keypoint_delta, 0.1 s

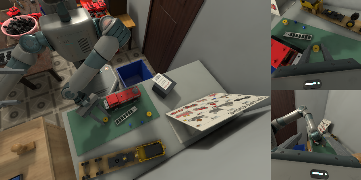R -433 461 227, 98 13 17, 17 3 -98, 128. L -122 732 158, 56 75 -35, -53 0 -85, 44. Base. Camera 1556, 7 90 44, 100 -8 0

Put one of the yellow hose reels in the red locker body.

R500500500500500500500500500 L500500501522500533479500466 B500500500
